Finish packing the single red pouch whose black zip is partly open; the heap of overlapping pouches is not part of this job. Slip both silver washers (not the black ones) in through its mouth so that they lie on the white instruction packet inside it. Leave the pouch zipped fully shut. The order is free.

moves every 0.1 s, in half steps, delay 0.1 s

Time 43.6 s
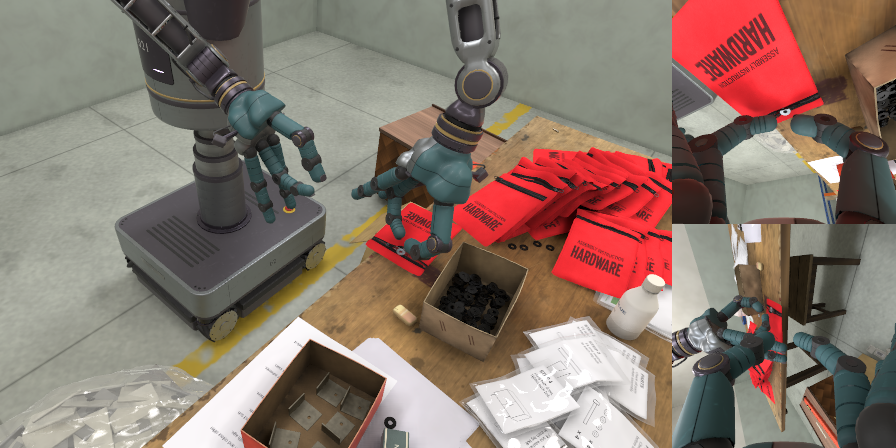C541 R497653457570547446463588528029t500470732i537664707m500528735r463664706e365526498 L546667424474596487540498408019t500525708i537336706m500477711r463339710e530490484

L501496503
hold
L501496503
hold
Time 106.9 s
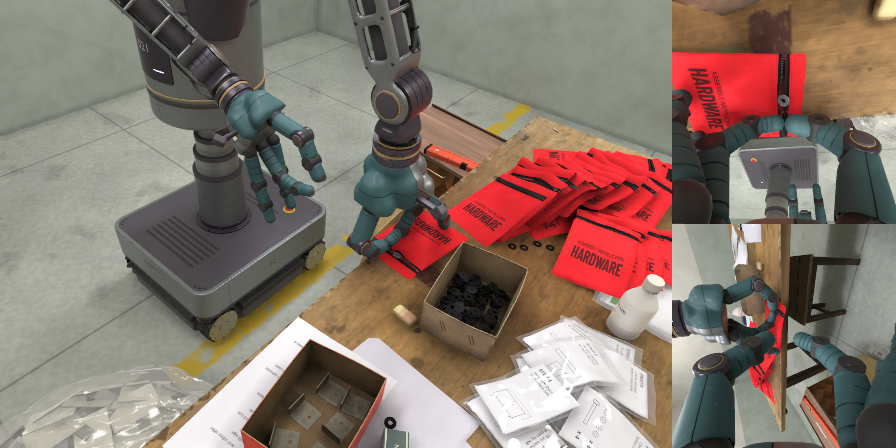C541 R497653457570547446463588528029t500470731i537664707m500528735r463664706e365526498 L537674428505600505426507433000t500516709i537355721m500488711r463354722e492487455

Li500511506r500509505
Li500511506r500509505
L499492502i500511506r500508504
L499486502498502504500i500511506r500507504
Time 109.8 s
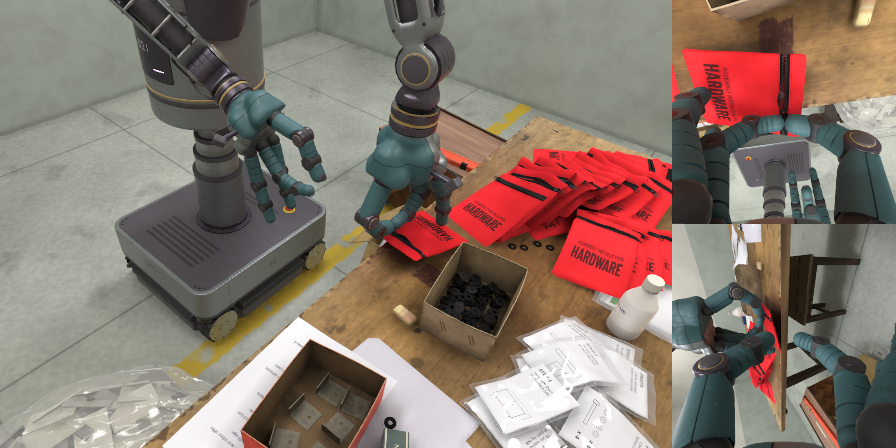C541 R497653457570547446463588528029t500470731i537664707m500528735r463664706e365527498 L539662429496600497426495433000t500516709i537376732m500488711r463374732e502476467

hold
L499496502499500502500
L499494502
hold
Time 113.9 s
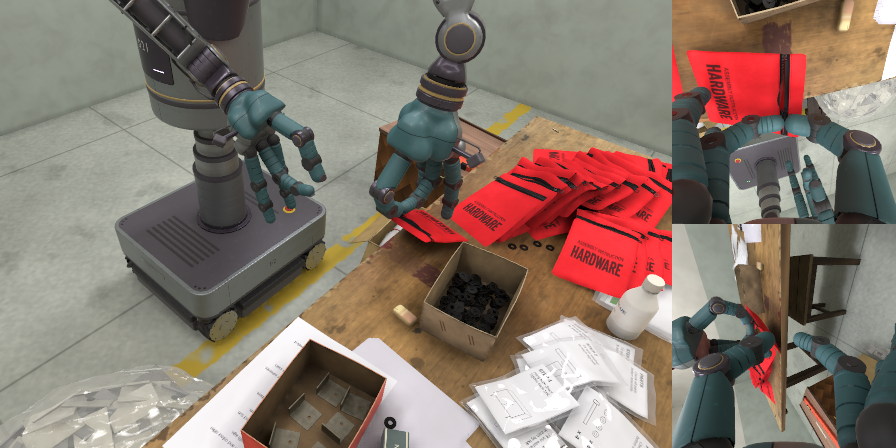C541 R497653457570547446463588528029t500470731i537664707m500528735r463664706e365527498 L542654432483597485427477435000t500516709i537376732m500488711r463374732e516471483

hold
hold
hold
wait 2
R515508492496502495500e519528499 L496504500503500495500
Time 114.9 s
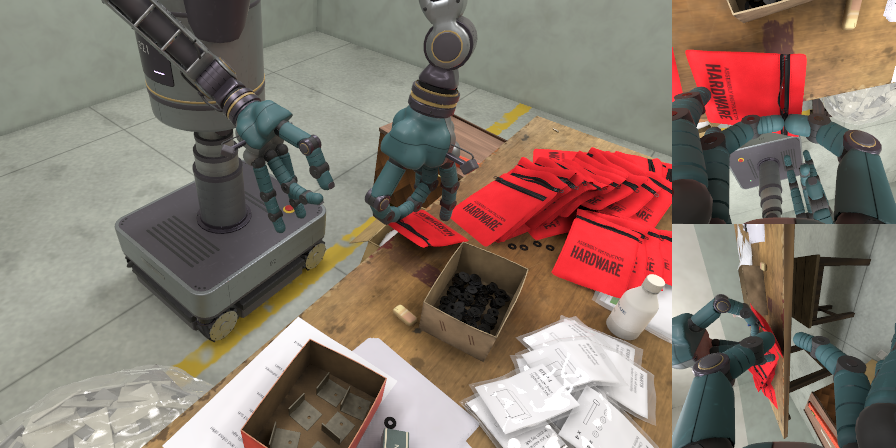C541 R503657453571541443468591525029t500470732i537664707m500528735r463664706e368537498 L541657431487599490426484434000t500516709i537376732m500488711r463374732e512473478

R546530473488504484500e538594514 L488520496513500484500
R547530471490506485500 L490520497512500486500
R546532473489506487500 L492520498512500486500
R539524478490504490500 L493520501512500486500
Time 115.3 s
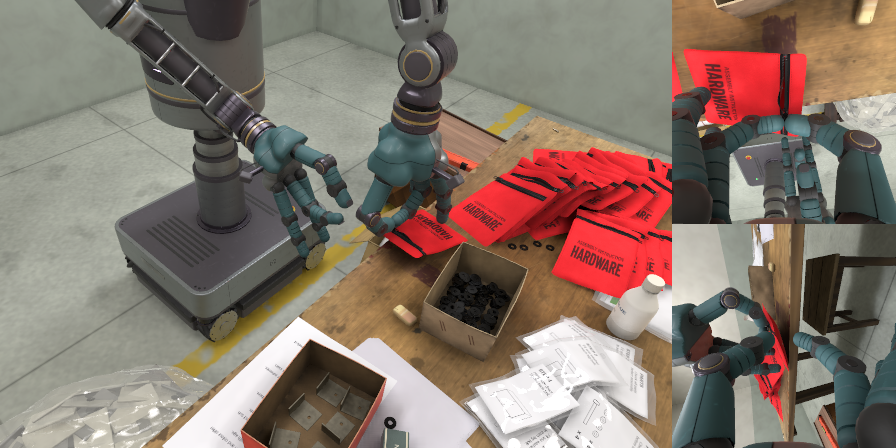C541 R514664446573527438479596518029t500470732i537664707m500528735r463664706e375557500 L539662430497600498426496433000t500516709i537376732m500488711r463374732e502476467

R530518482493504492500 L492518498510502485500
R515508490496502495500 L492516498509502487500
R504500500 L494512499507500490500
L497504501504500493500
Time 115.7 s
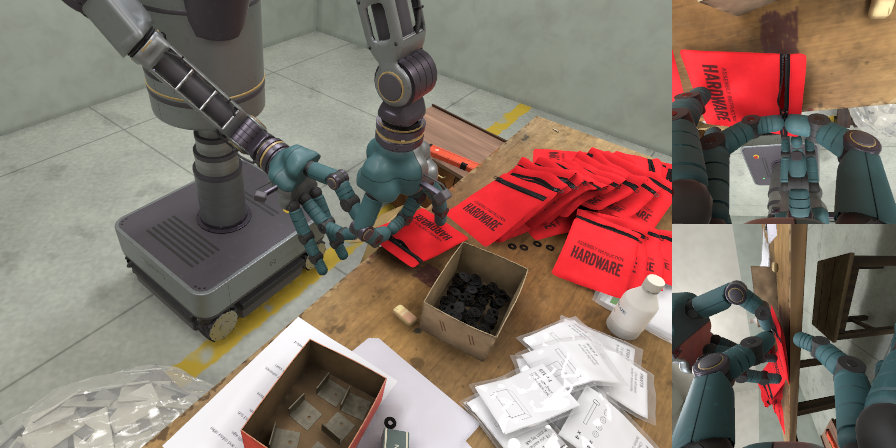C541 R521669441574519435486598512029t500470732i537664707m500528735r463664706e381570504 L538667430506600506425508434000t500516709i537376732m500488711r463374732e490482457

hold
hold
hold
hold
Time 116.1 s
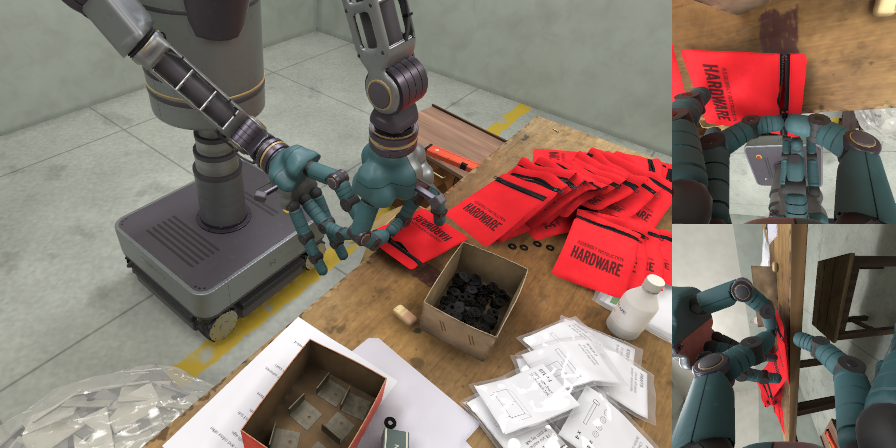C541 R521669442573519435486598512029t500470732i537664707m500528735r463664706e381570504 L538668430509599508426512434000t500516709i537376732m500488711r463374732e486483455

hold
R514498494m500499500 L499496502
R531500489502500501500e537504506
R533502488t500503499i500498502m500495498r500498502e545496506
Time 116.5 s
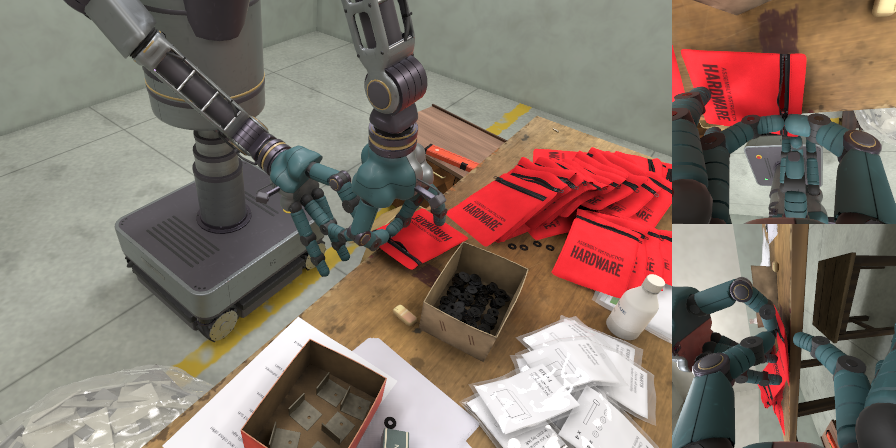C541 R523669440573519435486598513029t500470732i537664707m500527735r463664706e382570504 L538668430509599508426512434000t500516709i537376732m500488711r463374732e486483455

R524502490501502503500t500501500i500501500m500498500r500501500e540498506
R517502493i500501500m500499500r500501500e531498505
R513500493t500504499i500496503m500494498r500495504e527496505
Rt500503501i500500499m500498501r500499501e520496504
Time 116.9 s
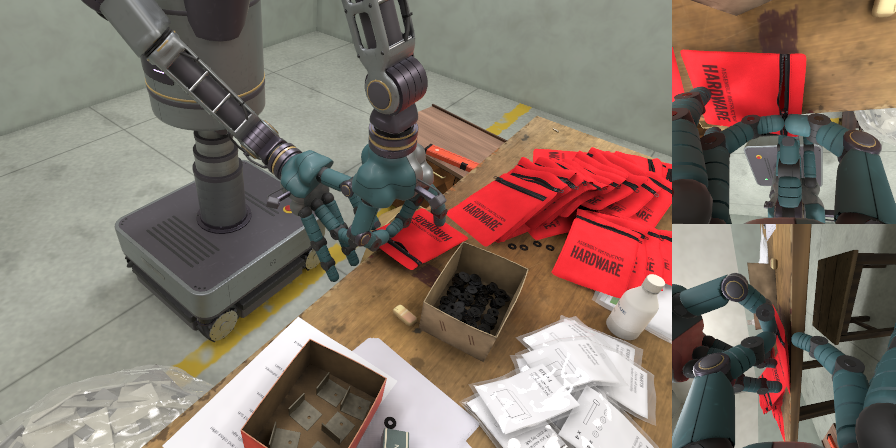C541 R528670437573520435485598513025t500471731i537663707m500525734r463665706e390570505 L538668430509599508426512434000t500516709i537376732m500488711r463374732e486483455

Rt500502499i500499501m500496499r500500499
Rt500500501i500503498m500502502r500506494
Rt500502499i500501500m500498499r500504496
Rt500505499i500493506m500492498r500501499
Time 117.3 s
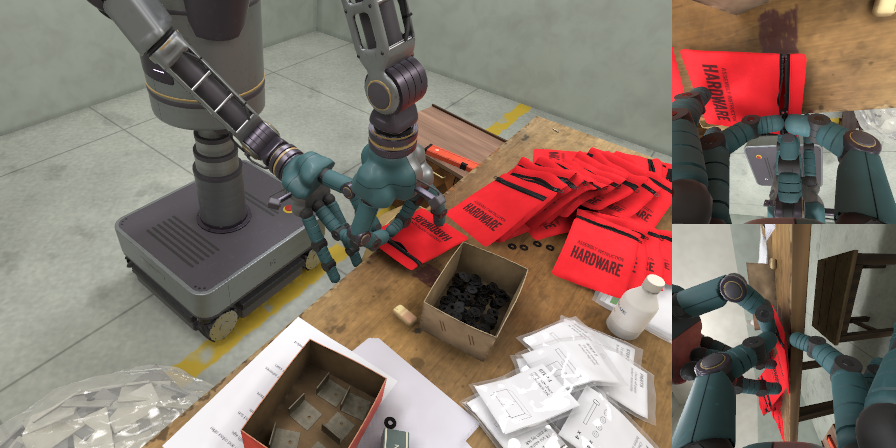C541 R528670437573520435485598513020t500474731i537664707m500522734r463658712e392569506 L538668430509599508426512434000t500516709i537376732m500488711r463374732e486483454

Rt500500501i500500499m500501500r500504496
Rt500499501i500502498m500502501r500507494
Rt500503501m500499502
Rm500497501
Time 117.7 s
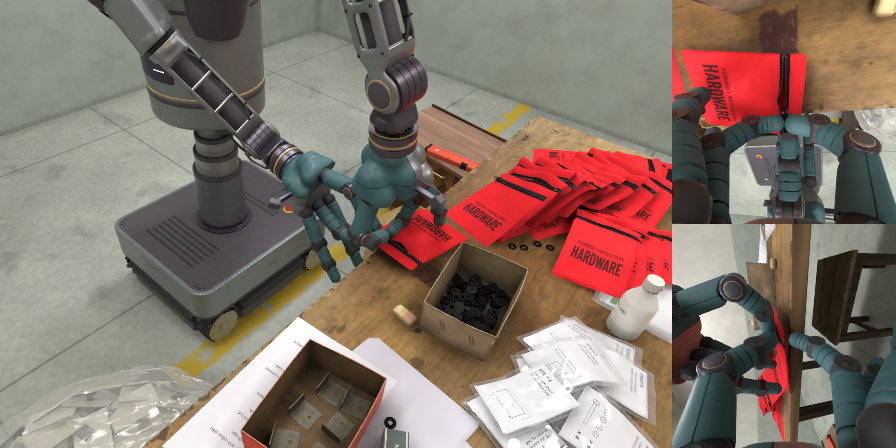C541 R529670437573520435485598514018t500475732i537663707m500521734r463659711e392569506 L538668430509599508426512434000t500516709i537376732m500488711r463374732e486483455

Rt500505500m500496500
Rt500505500m500495500
Rt500505500m500495500
Rt500505500m500495500
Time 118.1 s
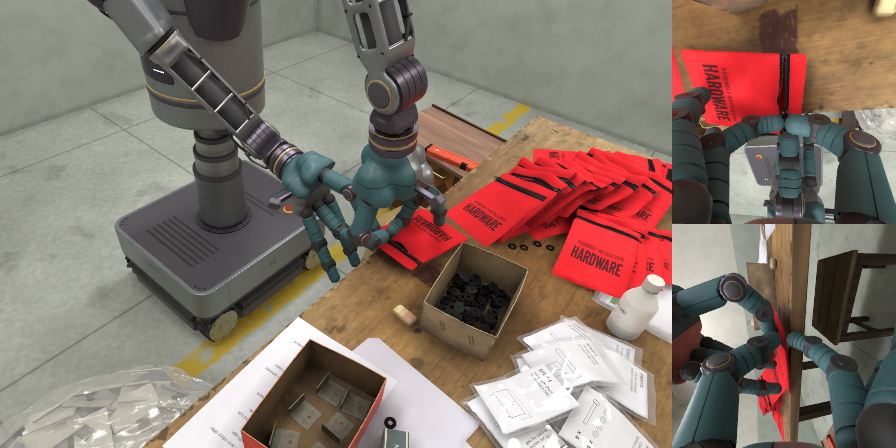C541 R529670437573520435485598514007t500481732i537664706m500516735r463664707e392569506 L538668430509599508426512434000t500516709i537376732m500488711r463374732e486483455

Rt500505500m500495500
Rt500499500m500495500
Rm500495500
Rm500494499
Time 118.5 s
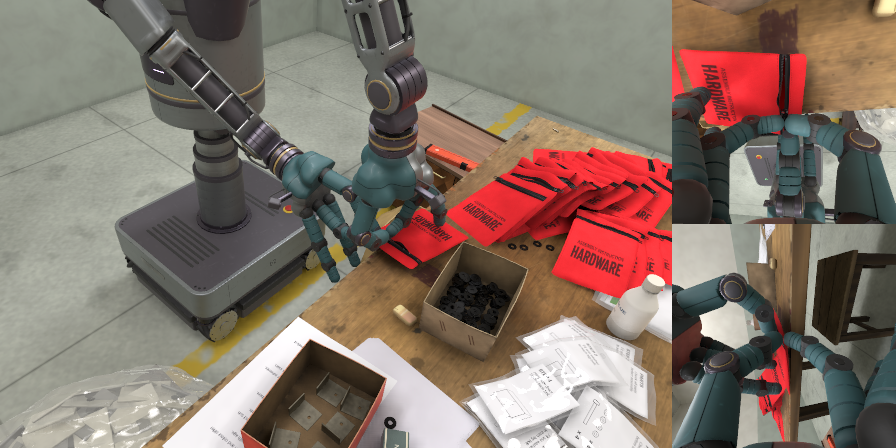C541 R529670437573520435485598514000t500483732i537664706m500511735r463664707e392569506 L538668430509599508426512434000t500516709i537376732m500488711r463374732e486483455

Rt500505499i500499501m500496498
Rt500510497i500492506m500491495r500496504
Rt500513495i500490508m500485492r500490508
Rt500512495i500490508m500483492r500488510
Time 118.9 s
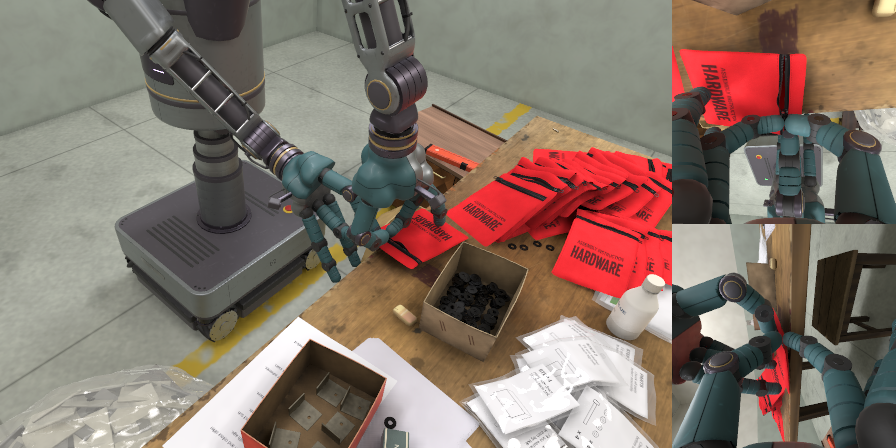C541 R529670437573520435485598514000t500483732i537659711m500510735r463662709e392569506 L538668430509599508426512434000t500516709i537376732m500488711r463374732e486483455

Rt500511496i500490508m500484493r500490508 Lt500495497m500507496
Rt500508497i500490507m500489495r500490507 L506496497t500493496i500498500m500510495
Rt500506498i500489507m500492497r500489507 L514496487i500499500m500511494
Ri500489507r500490507 L519496481r500501500
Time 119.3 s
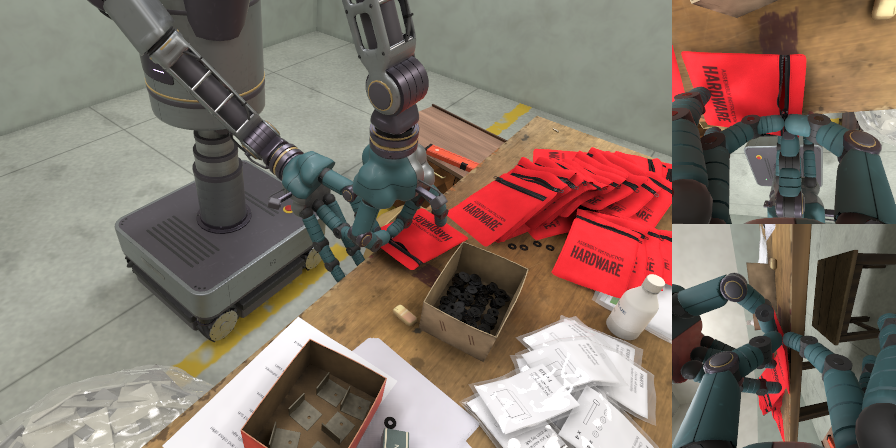C541 R529670437573520434485598513000t500483732i537647720m500510735r463647720e392569506 L539668429509599508426512434000t500516709i537374732m500488711r463374732e486484454

Ri500489506r500489506 L519496481i500502500
Ri500489506m500491496r500492505 L518498483500500500500
Rt500507497i500489506 L518496483
R499496502i500491505r500494503 L518496480
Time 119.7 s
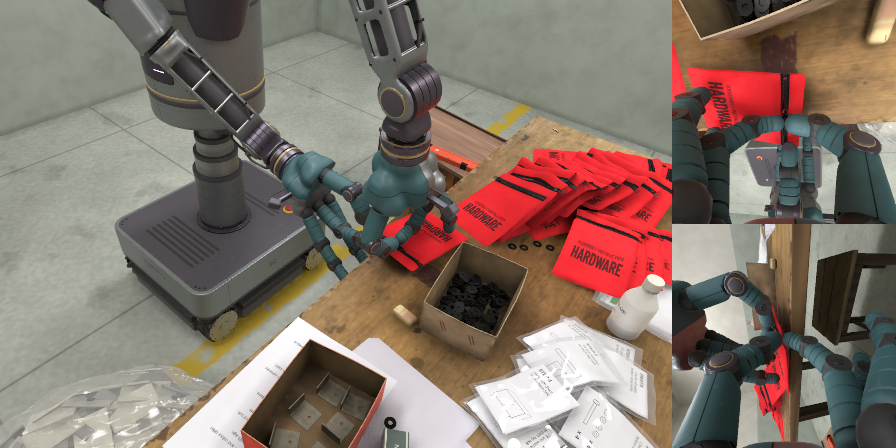C541 R529670437573520435485598514000t500483732i537633728m500510735r463635728e392569506 L543669424508599509426512434000t500516709i537376732m500488711r463376732e487487453

Rm500490496r500496502 L518496480
Ri500496501r500496501 L518498480
Rr500496501 L518496483
Rt500508497i500499500m500489495r500496502 L516496483
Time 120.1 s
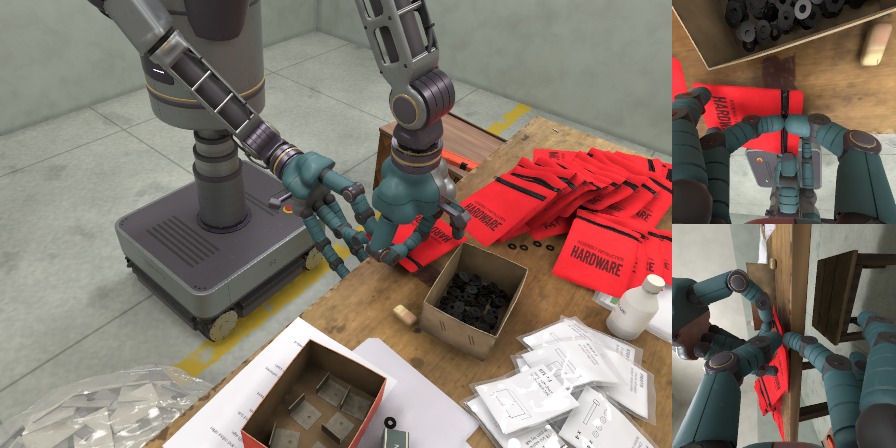C541 R529670437573520434485598514000t500483732i537624732m500510735r463630730e392569506 L547669419508599509426512434000t500516709i537376732m500488711r463376732e488490452

Rr500495502 L515496485
L511496488
Rm500488495 L510496490
L509496491
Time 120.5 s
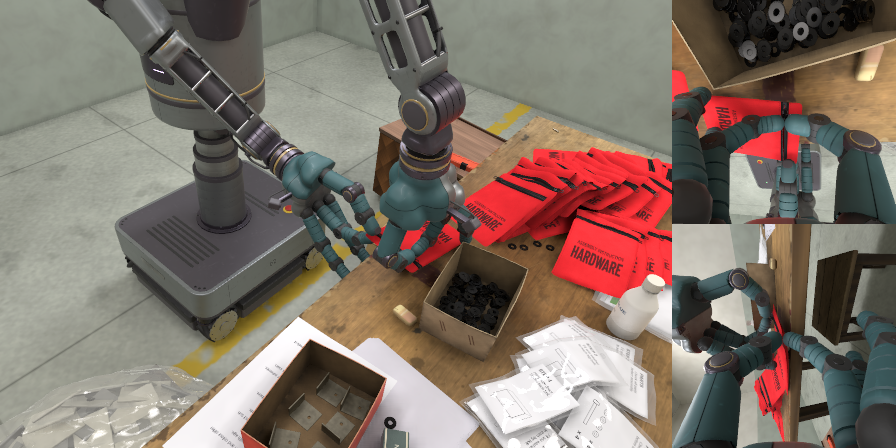C541 R529670437573520434485598514000t500483732i537624732m500510735r463624732e392569506 L550669416508599509426512434000t500516709i537376732m500488711r463375732e489493452

Rt500509497 L510496494498500499500
Rm500487494 L506496497
Rt500509496
Rm500486494 L499494502
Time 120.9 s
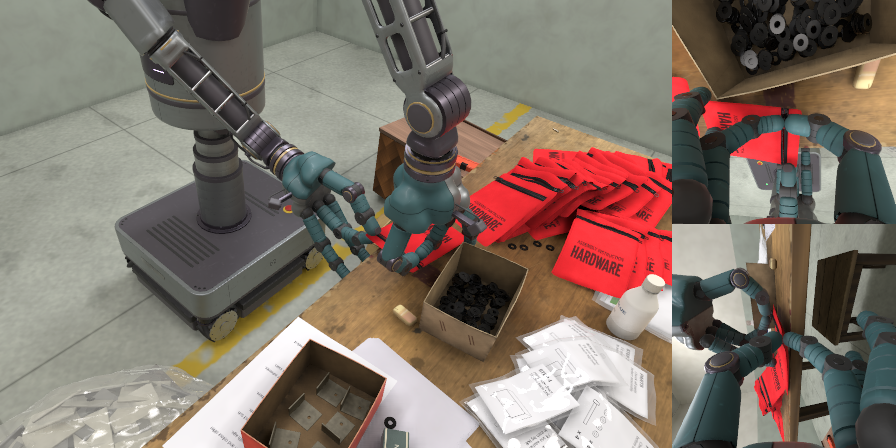C541 R529670437573520434485598514000t500483732i537624732m500510735r463624732e392569506 L552669414508599508426512434000t500516709i537376732m500488711r463375732e490494451

Rt500510496 L499494502
hold
Rm500485494
hold
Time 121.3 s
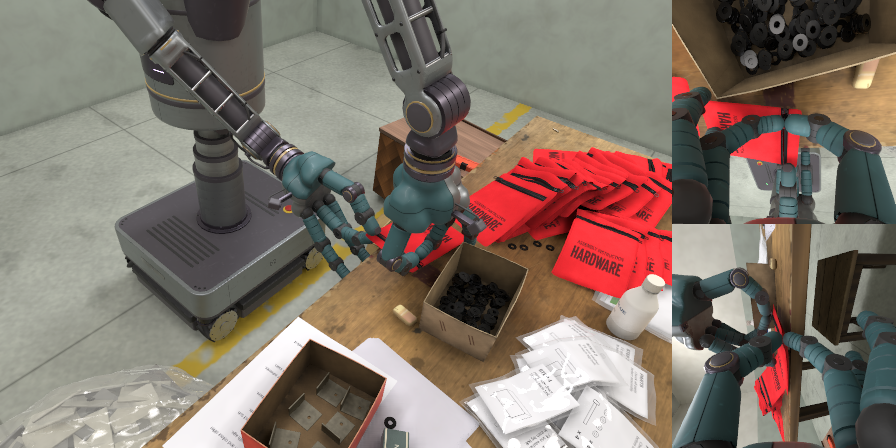C541 R529670437573520434485598514000t500483732i537624732m500510735r463624732e392569506 L551669414509599508426512434000t500516709i537376732m500488711r463375732e490494451

Rm500485493 L500496500
Rt500511496
Rm500484493 L499496502
hold
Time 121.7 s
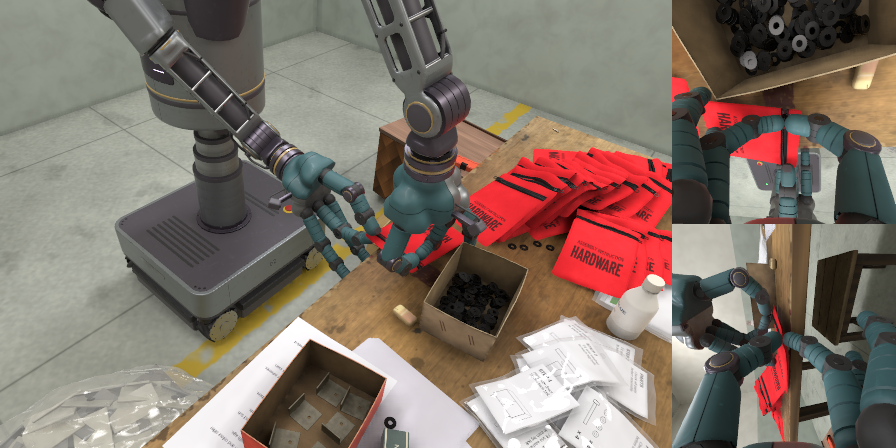C541 R529670437573520434485598514000t500483732i537624732m500510735r463624732e392569506 L552669414509599508426512434000t500516709i537376732m500488711r463375732e490494451

Rt500511495
Rm500483492
R500502504t500512495 L499500502
R500508504e520500506 L499508502501500498500
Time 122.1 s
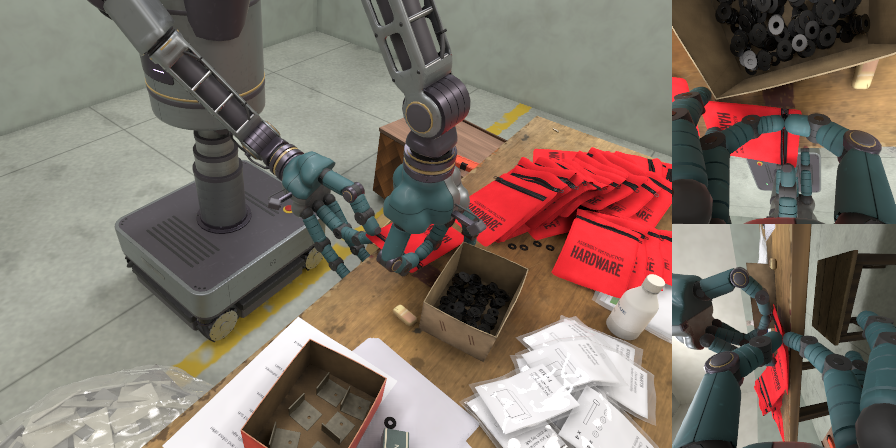C541 R529670437573520434485598513000t500483732i537624732m500510735r463624732e392569506 L551669414509599508426512434000t500516709i537376732m500488711r463375732e490494451

R501512503e530496507 L499512502502500496500
R500510500500500500500e530496507 L499510502502500496500
Re522498505 L501504503
R498498504 L501498503501500498500
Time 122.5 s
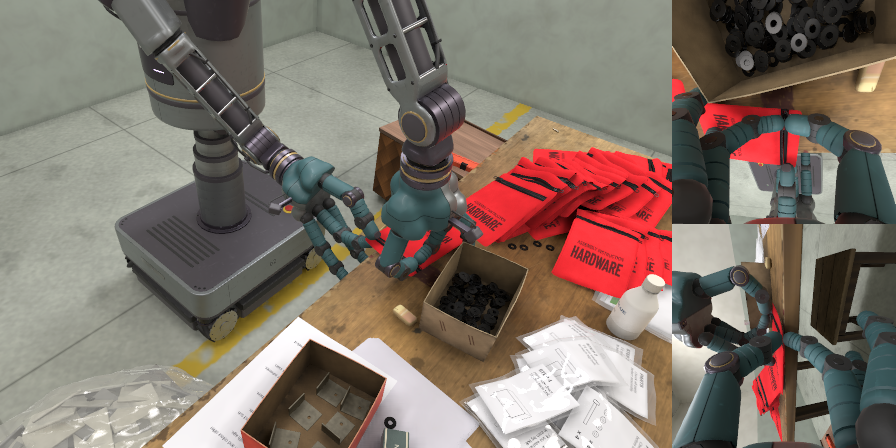C541 R529673437573520435485598514000t500483732i537624732m500510735r463624732e396568506 L551672414510599510426514434000t500516709i537376732m500488711r463375732e488497450

hold
hold
hold
Rt500509496i500505498m500486494r500505498 Lt500495496i500495498m500509495r500495498
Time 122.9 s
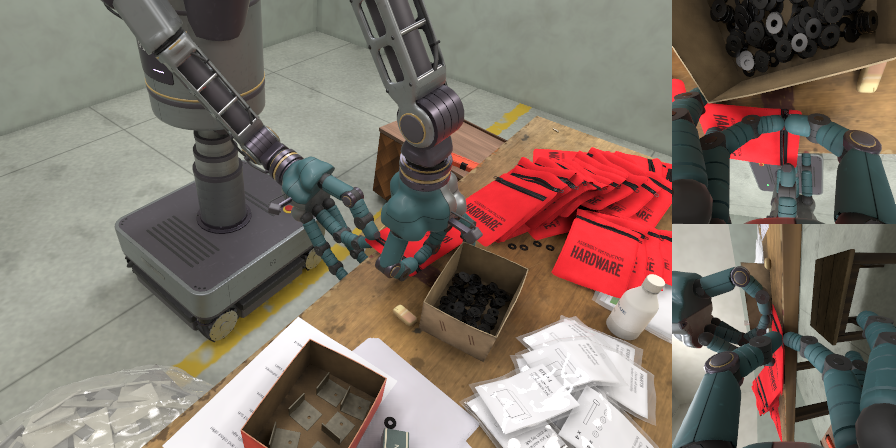C541 R529674437573520435485598514000t500483732i537624732m500510735r463624732e397568507 L551672414511599510426515434000t500516709i537376732m500488711r463375732e488497449

Rt500500498i500519490m500498497r500520490 Lt500501497i500483491m500500497r500481490
Rt500492499i500529483m500511499r500529483 Lt500507500i500471483m500492499r500471483
Rt500489500i500527483m500515500r500527483 Lt500508500i500475485m500490500r500476485
Rt500489501i500519486m500515501r500520485 Li500482488m500491502r500480486
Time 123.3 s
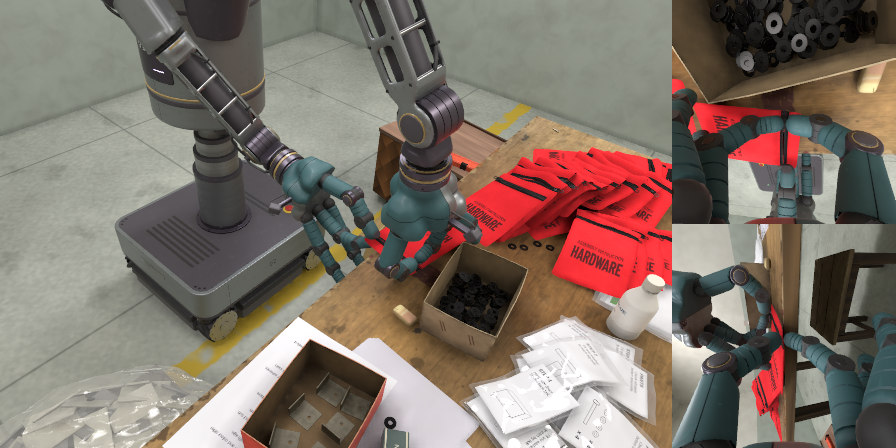C541 R529674437573521435485598514007t500480731i537648719m500515733r463647720e397568506 L552672414511599510426515434007t500520708i537354720m500484709r463352719e487497449

Rt500494501i500512490m500507501r500512490 Li500488491r500487490
Rt500498500 Li500491492m500498500r500492493
Rr500506494 Li500494495
Rr500506494 Lr500498498
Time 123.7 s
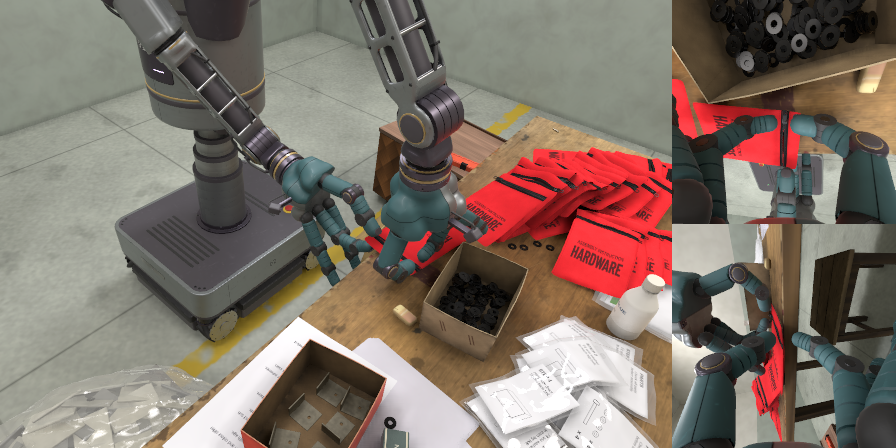C541 R529674437573520435485598514025t500472732i537663707m500526735r463659711e397568506 L552672414511599510426515434019t500525708i537338708m500478711r463338709e487497449

Rr500506494 Lr500495495
Lr500495495
hold
Lr500495495
R493494510 L499486502
R480490521 L499470502
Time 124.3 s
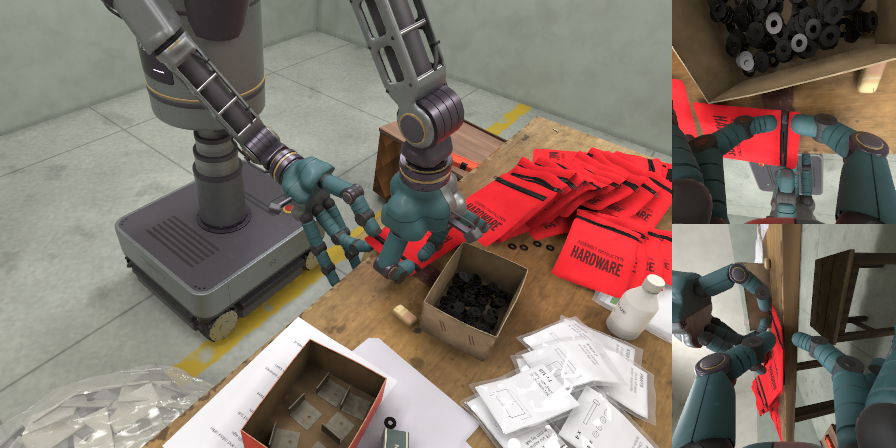C541 R529674437573520435485598514025t500472732i537664707m500526735r463659711e397568506 L551672414511599510426515434019t500525708i537336706m500478711r463340710e488497449

R469486529 L497456505
R465482531 L494452508
R461482536501500503500e477472488 L488446514
R452480543505500507500e473454483 L481434519
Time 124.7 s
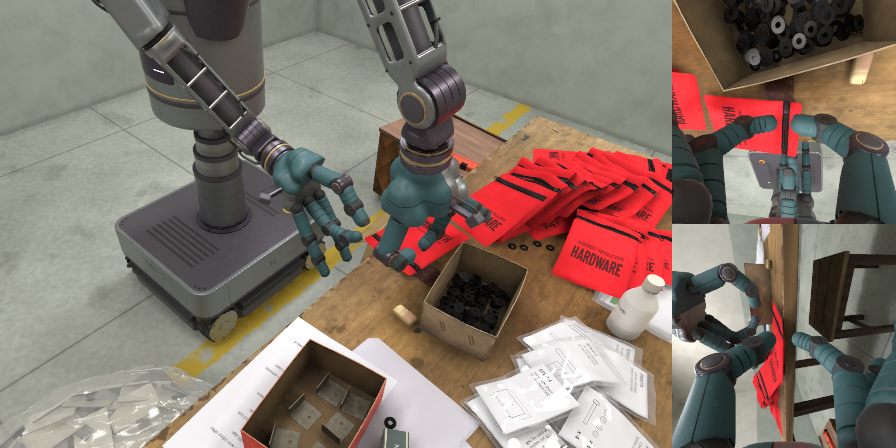C541 R522671443573521435484598514025t500472732i537664707m500526735r463659711e391565504 L550663414511599509426514434019t500525708i537336706m500478711r463339710e486491451

R443474547509500509500e465442481 L474426527498500499500
R438470553510500510500e462432482 L467424532496500495500
R437470555512498511500e463432485 L464426537490500488500
R438472553511498513500e464432487 L460428545485498481500e443416538
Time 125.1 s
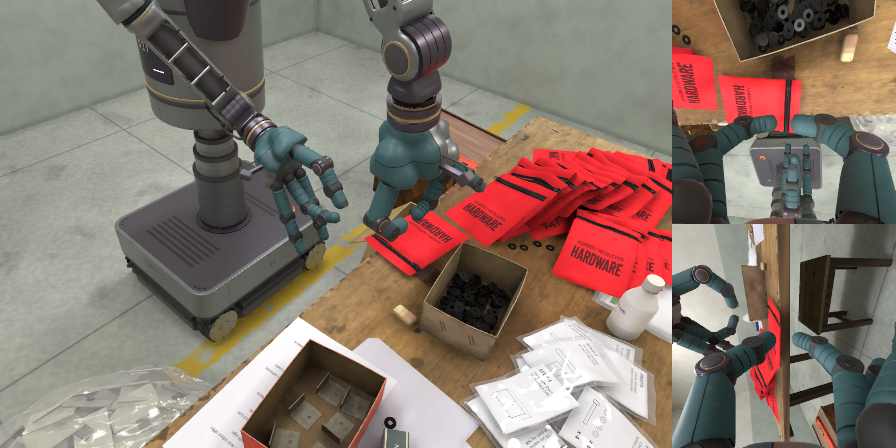C541 R509667454570532437476595521025t500472732i537664707m500526735r463659711e383551500 L544648420514599505426514434019t500525708i537336706m500478711r463339710e481475457

R441472550510500512500e470436493 L459434546484498478500e437424537
R446474546509500509500e478444495 L463442544486500479500e429442526
R451478540509500509500e480450499 L469450538488500480500e426458515
R461484531507500508500 L476460528491498484500
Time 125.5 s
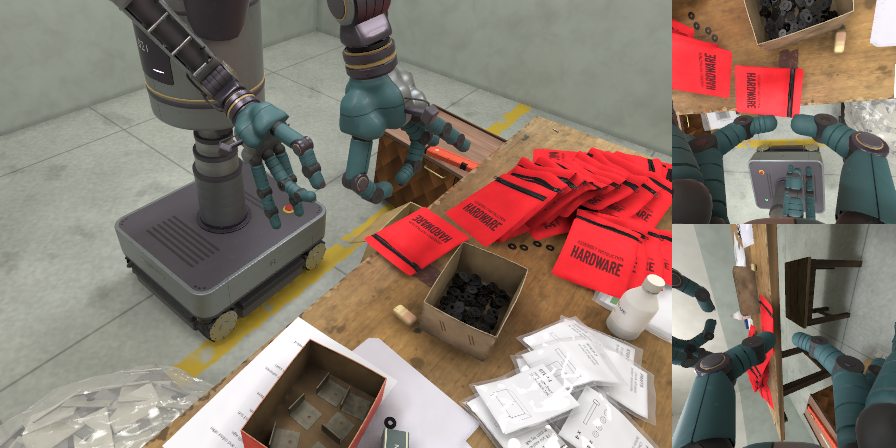C541 R496662465568542440468591528025t500472732i537664707m500526735r463659711e376536498 L536634429529595492429516432019t500525708i537336706m500478711r463339710e468455467

R471486525504500505500 L482470520493498487500
R485492515e496486500 L492482511
hold
R502498501500500500500
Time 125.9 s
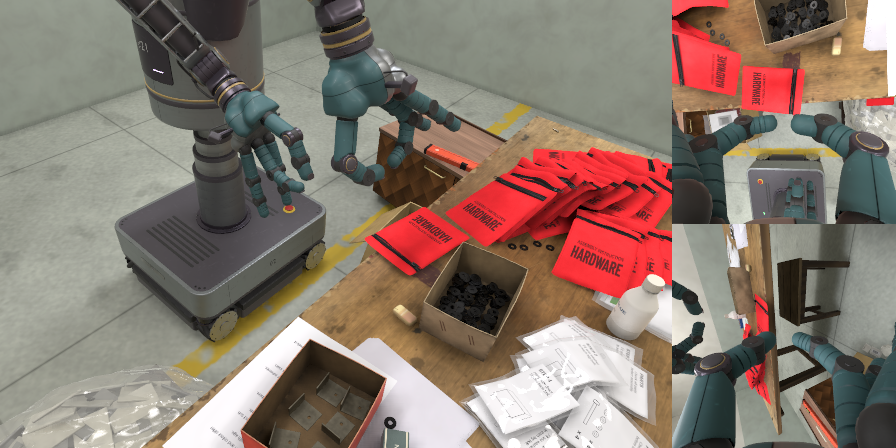C541 R490661469566546441465589531025t500472732i537664707m500526735r463659711e373529498 L533629432536592487430518430019t500525708i537336706m500478711r463339710e457450470

hold
L498496504
hold
hold
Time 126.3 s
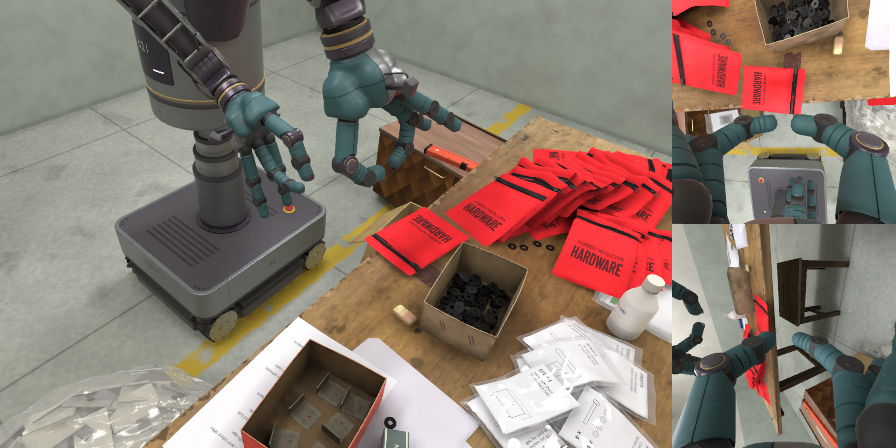C541 R490661469566546441465589531025t500472732i537664707m500526735r463659711e373529498 L533629432536592488431519431019t500525708i537336706m500478711r463339710e456450469

hold
hold
hold
hold
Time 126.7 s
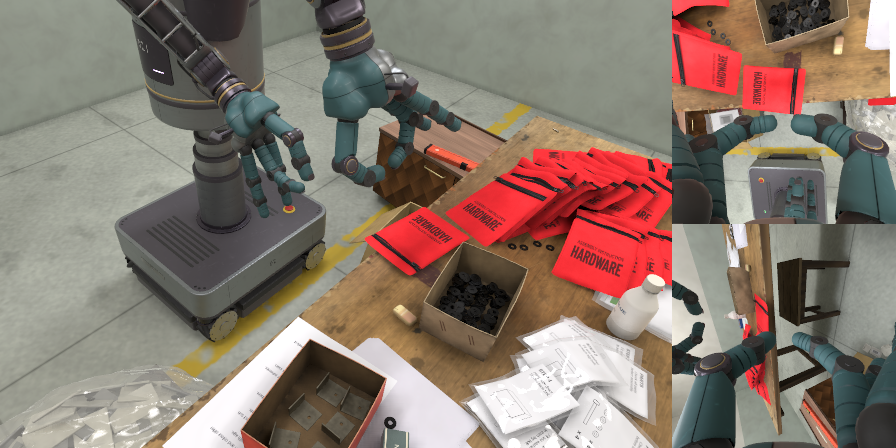C541 R490661469566546441465589531025t500472732i537664707m500526735r463659711e373529498 L533629432536592488431519431019t500525708i537336706m500478711r463339710e456450469

hold
hold
hold
hold
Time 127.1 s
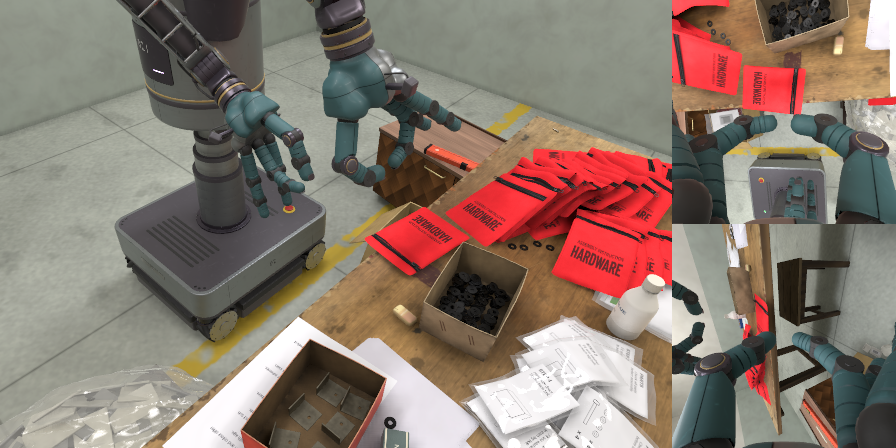C541 R490661469566546441465589531025t500472732i537664707m500526735r463659711e373529498 L533629432536592488431519431019t500525708i537336706m500478711r463339710e456450469

done
